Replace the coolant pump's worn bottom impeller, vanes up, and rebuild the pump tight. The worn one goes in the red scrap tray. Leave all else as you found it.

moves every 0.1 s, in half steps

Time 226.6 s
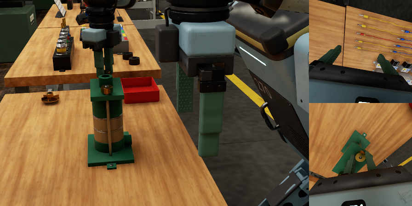C522 R465578504500600500540499592028e504522570 L511548354499600499512499401110e585514344

R500500500498382502500
R500500500500382502500
R500500500500382502500e494516501
R500500500500382500500
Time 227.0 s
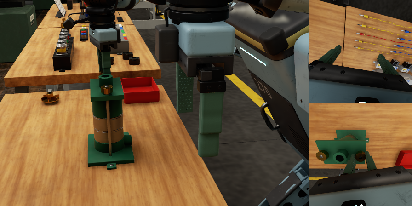C522 R465578504500600500453500588028e503526571 L511548354500600499512499401110e585514344

R500498500500382500500
R500500500498386500500e498504500
R498500500498392500500
R500498500500390502500
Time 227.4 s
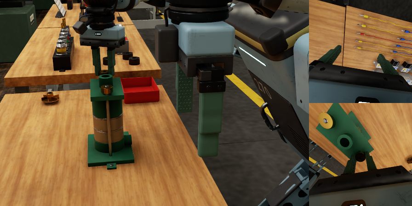C522 R465578504500600500402500522028e502528571 L511548354499600499512499401110e585514344

R500500500500384502500e496512501
R500500500500384500500
R500496500498384500500
R500498500498382500500e494516499
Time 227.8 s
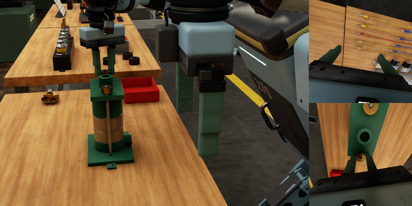C522 R465578504500600500421500439028e501532572 L511548354499600499512499401110e585514344

R500498500500382500500
R500498498500380500500e497508497
R500496498500382502500
R500496500500382502500
